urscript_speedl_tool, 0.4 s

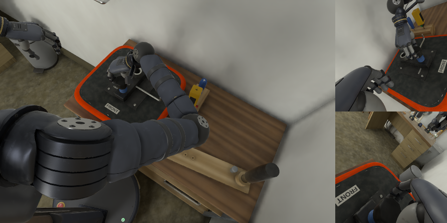R -151 732 481, 0 100 0, -96 0 27, 46, tips 13 16 124, 24 78 125, 6 77 125, -10 40 63, -21 40 56. L -402 602 505, 9 99 4, -92 10 -37, 61, tips 15 -9 125, 21 -85 126, 4 -85 125, -12 -86 122, -27 -88 109. Base. Camera 902, 5 90 43, 100 -6 0

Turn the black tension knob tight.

speedl(in_tool([0.003, 0.000, 0.001, 0.02, 0.01, 1.95]), a=5) # right
rq_move(171) # right
set_thumb([0.000, 0.000, 0.000]) # right
set_index([0.000, 0.000, 0.000]) # right
set_middle([0.000, 0.000, 0.000]) # right
set_ring([0.000, 0.000, -0.006]) # right
set_little([-0.001, 0.000, -0.006]) # right
speedl(in_tool([0.000, 0.000, 0.000, 0.00, 0.00, 0.00]), a=5) # left
rq_move(93) # left
set_thumb([0.000, 0.000, 0.000]) # left
set_index([0.000, 0.000, 0.000]) # left
set_middle([0.000, 0.000, 0.000]) # left
set_ring([0.000, 0.000, 0.000]) # left
set_little([0.000, 0.000, 0.000]) # left
set_base([0.000, 0.000, 0.000])
